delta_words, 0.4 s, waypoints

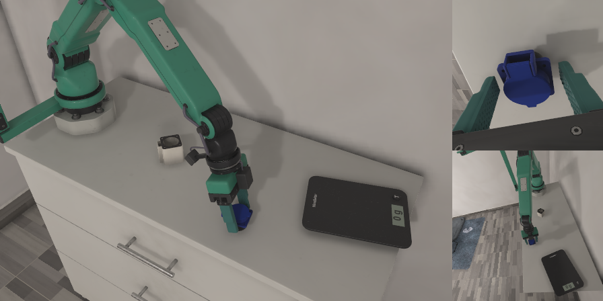R 19 648 583, 21 96 -20, 35 12 93, 66. Camera 679, -1 63 78, 100 1 0

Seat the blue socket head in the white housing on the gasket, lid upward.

R up 7 tipaway 11 cw 1 tipleft 12
